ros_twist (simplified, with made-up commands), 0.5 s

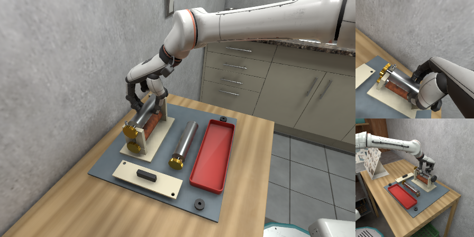R 703 -354 138, 0 0 -100, 97 -24 0, 37, tips 21 37 176, 33 95 178, 9 95 178, -14 58 82, -31 58 74. Base. Camera 551 127 532, 7 -74 -67, -99 -10 0

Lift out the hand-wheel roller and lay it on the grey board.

twist: {linear: {x: -0.044, y: -0.056, z: 0.171}, angular: {x: -0.01, y: 0.02, z: -0.59}}
gripper: {position: 0.022}
thumb: {thumb_x: 0.000, thumb_y: 0.000, thumb_z: 0.000}
index: {index_x: 0.000, index_y: 0.000, index_z: 0.000}
middle: {middle_x: 0.000, middle_y: 0.000, middle_z: 0.000}
ring: {ring_x: -0.002, ring_y: 0.004, ring_z: -0.004}
little: {little_x: 0.000, little_y: 0.000, little_z: 0.000}
cmd_vel: {linear: {x: 0.000, y: 0.000}, angular: {z: 0.000}}
